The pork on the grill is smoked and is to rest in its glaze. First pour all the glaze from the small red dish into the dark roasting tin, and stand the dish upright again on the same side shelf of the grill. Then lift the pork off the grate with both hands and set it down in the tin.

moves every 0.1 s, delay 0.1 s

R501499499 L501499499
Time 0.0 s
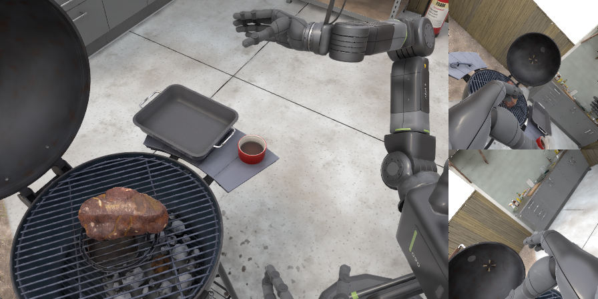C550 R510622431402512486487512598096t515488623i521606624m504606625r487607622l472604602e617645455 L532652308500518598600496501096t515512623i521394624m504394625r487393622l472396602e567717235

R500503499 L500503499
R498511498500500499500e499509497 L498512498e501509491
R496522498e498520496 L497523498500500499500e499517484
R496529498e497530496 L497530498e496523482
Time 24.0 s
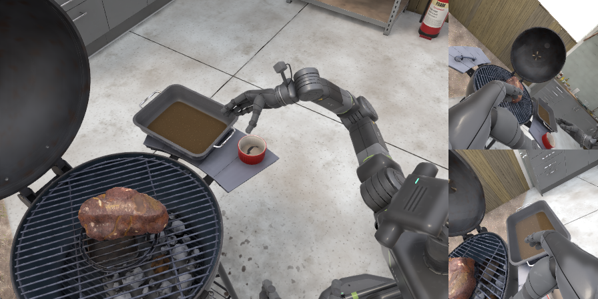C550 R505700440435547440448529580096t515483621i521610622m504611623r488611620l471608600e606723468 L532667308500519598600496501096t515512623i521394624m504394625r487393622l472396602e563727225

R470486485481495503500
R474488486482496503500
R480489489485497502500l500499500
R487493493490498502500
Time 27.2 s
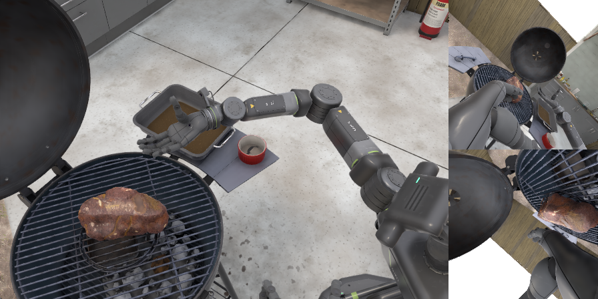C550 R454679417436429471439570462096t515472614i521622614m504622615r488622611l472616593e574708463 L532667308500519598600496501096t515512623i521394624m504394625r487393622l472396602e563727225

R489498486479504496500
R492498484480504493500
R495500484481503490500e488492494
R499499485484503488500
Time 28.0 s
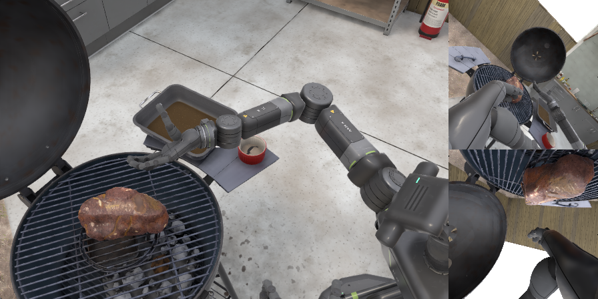C550 R449681409417445508453563439096t515472614i521622614m504622615r488622611l472616593e567701459 L532667308500519598600496501096t515512623i521394624m504394625r487393622l472396602e563727225

R502500493487504483500
R501500495487504483500
R501499496486504483500
R501500496486504483500
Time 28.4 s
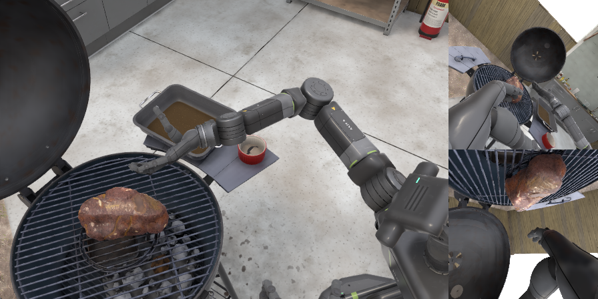C550 R449683408407471521465561429096t515472614i521622614m504622615r488622611l472616593e565695457 L532667308500519598600496501096t515512623i521394624m504394625r487393622l472396602e563727225

R500500495487505484500
R499500495487505484500
R499499494486504484500
R499500494486504484500
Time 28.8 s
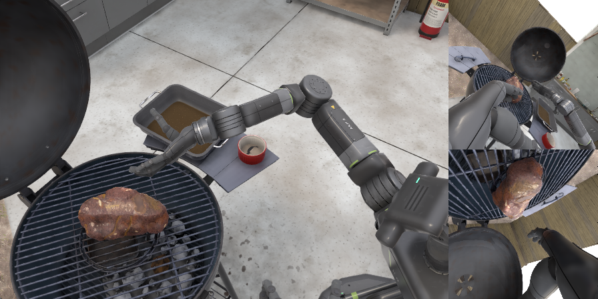C550 R448685407405493529472555421096t515472614i521622614m504622615r488622611l472616593e562690454 L532667308500519598600496501096t515512623i521394624m504394625r487393622l472396602e563727225

R498501493486504484500
R497502493486504484500
R497503491486504484500
R498505490487504484500e487489485
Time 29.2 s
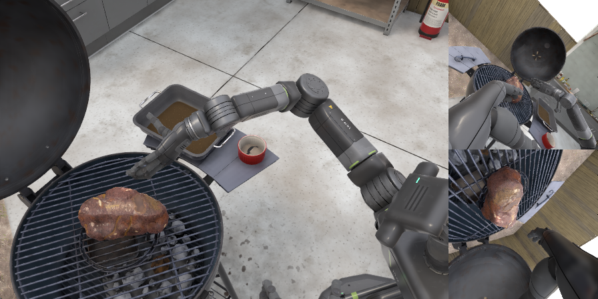C550 R447687404408519533478545413096t515472614i521622614m504622615r488622611l472616593e557686449 L532667308500519598600496501096t515512623i521394624m504394625r487393622l472396602e563727225

R498506488486504484500e487488484
R498508487486503484500
R498510486486503484500
R499512484487502484500
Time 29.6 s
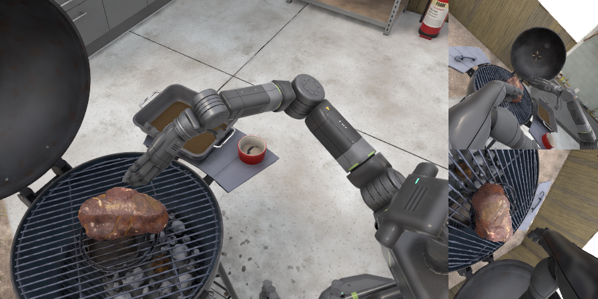C550 R446692399416544531483532407096t515472614i521622614m504622615r488622611l472616593e552683444 L532667308500519598600496501096t515512623i521394624m504394625r487393622l472396602e563727225

R500513483486502484500
R502515482486502484500
R503517482487502483500
R504518481487501483500
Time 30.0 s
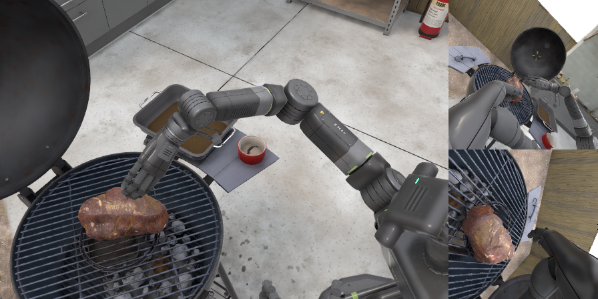C550 R447699392429567523486518403096t515472614i521622614m504622615r488622611l472616593e547683439 L532667308500519598600496501096t515512623i521394624m504394625r487393622l472396602e563727225

R505519481487500483500
R507520481488500483500
R508519483489499484500e489506489
R507515486491499487500e491503490
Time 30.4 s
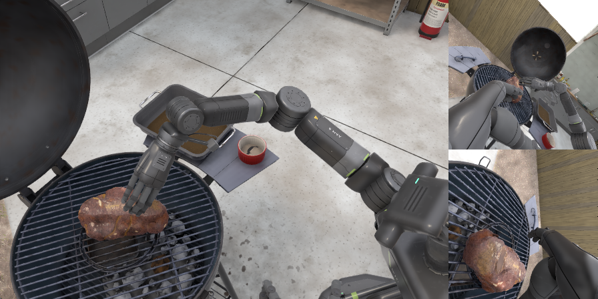C550 R450708384448585509489503401096t515472614i521622614m504622615r488622611l472616593e543686435 L532667308500519598600496501096t515512623i521394624m504394625r487393622l472396602e563727225

R505510491494500491500e494503493
R503505495497500495500
hold
hold
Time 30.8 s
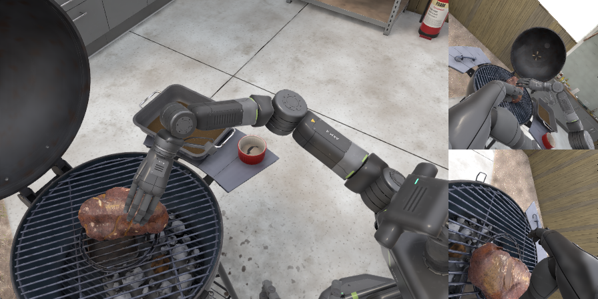C550 R451711382454589505489500401096t515472614i521622614m504622615r488622611l472616593e541686433 L532667308500519598600496501096t515512623i521394624m504394625r487393622l472396602e563727225

hold
R499502500
R496508501
R491517502
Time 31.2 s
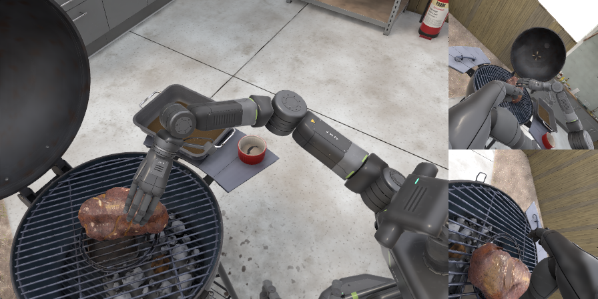C550 R450712382454589505489500401096t515472614i521622614m504622615r488622611l472616593e541687433 L532667308500519598600496501096t515512623i521394624m504394625r487393622l472396602e563727225

R488524502500500501500
R489530501
R493531501
R498531501e497512502
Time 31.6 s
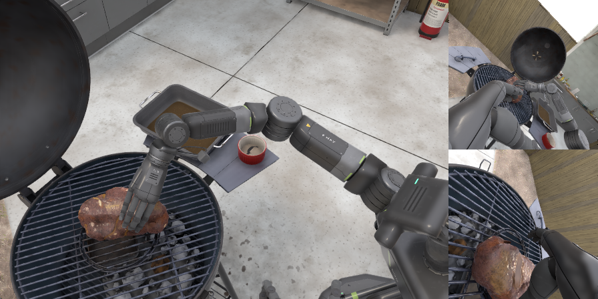C550 R445725383453588505489500401096t515472614i521622614m504622615r488622611l472616593e538693432 L532667308500519598600496501096t515512623i521394624m504394625r487393622l472396602e563727225

R500529500t500503501i500496503m500497502r500498502l500497503
R501523500t500505503i500494504m500495504r500496504l500495505
R501516499i500494504r500495504
R501507500i500494504m500495503r500494504l500495504
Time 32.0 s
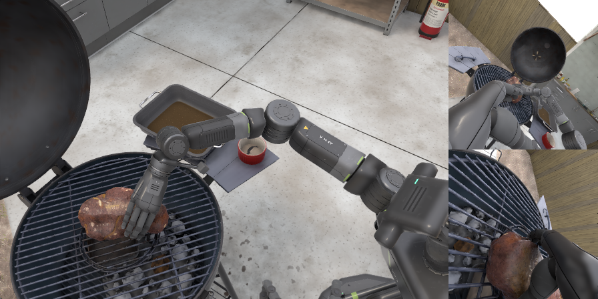C550 R445733383453588505489500401096t515476617i521616618m504617619r488618615l472611597e539696434 L532667308500519598600496501096t515512623i521394624m504394625r487393622l472396602e563727225

Rt500502501i500495503m500495503r500493504l500496503
Rt500502501i500494503m500495503r500494504l500496503
Rt500503501i500494503m500496503r500494503l500494504
Rt500504502i500495503m500495503r500494503l500494504
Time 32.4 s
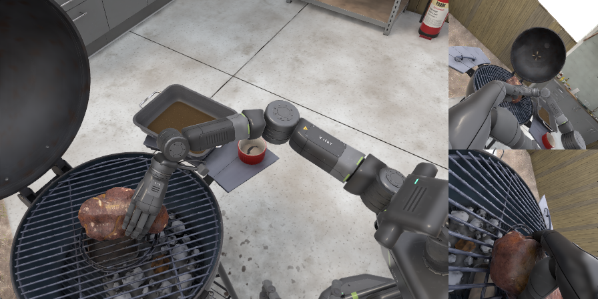C550 R445734383453588505489500401096t515479618i521610622m504612622r488611620l472605602e539697434 L532667308500519598600496501096t515512623i521394624m504394625r487393622l472396602e563727225

Rt500504502m500495502r500494502l500495503
Rt500503502i500501499m500494502l500497502
Rt500504503m500500499r500501500l500497502
Rt500504503m500501500
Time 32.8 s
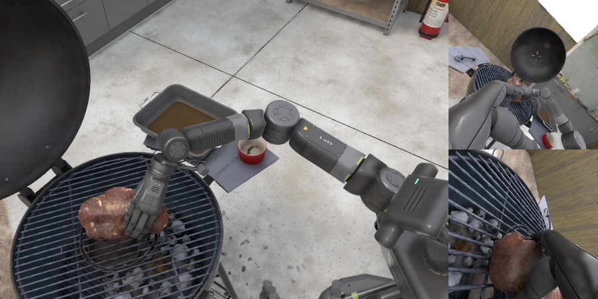C550 R445734383453588505489500401096t515483621i521610622m504609623r488608621l472601604e539697434 L532667308500519598600496501096t515512623i521394624m504394625r487393622l472396602e563727225

Rt500505502l500497502
Rt500503501i500501499r500499500l500501500
Rt500513504i500495502m500495501r500496501l500504498
Rt500518504i500492503m500492501r500495501
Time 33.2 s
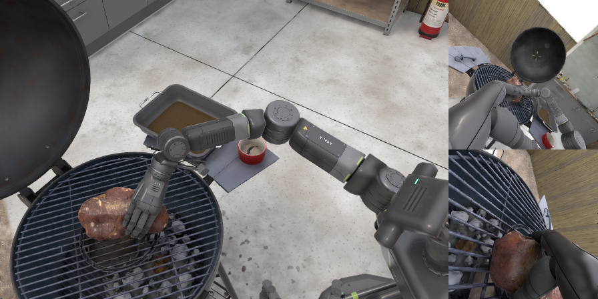C550 R445734383453588505489500401096t515487623i521610621m504611624r488609620l472600605e539697434 L532667308500519598600496501096t515512623i521394624m504394625r487393622l472396602e563727225

Rt500513503i500494502m500494500r500497501
Rm500493501
R501499499r500496501
Ri500495502
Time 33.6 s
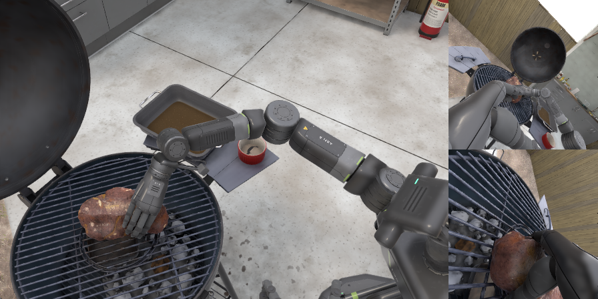C550 R445734383453588505489500401096t515490623i521608622m504610623r487609621l472603603e539697434 L532667308500519598600496501096t515512623i521394624m504394625r487393622l472396602e563727225

Rt499511502i500494502m500493501
Rt499513503
R502499499500501500500t499518504i500489504m501488503l500498501
R504499499500503500500
